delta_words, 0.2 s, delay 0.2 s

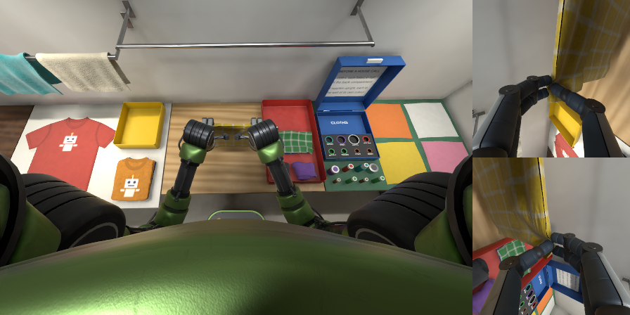R 80 676 406, 0 57 82, -1 -82 57, 0, tips 0 -5 142, 12 7 145, -12 8 145. L -110 677 405, -1 58 82, 0 82 -58, 0, tips 0 7 142, 12 -7 144, -12 -9 145. Base. Head 0 69. Camera 1015, 0 93 36, 100 0 0

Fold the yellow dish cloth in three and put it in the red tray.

R right 1 tipaway 0t500511495i500490496m500489495 L right 1 tipaway 0 open 1t500490495i500508496m500511495 B521444500 E501499
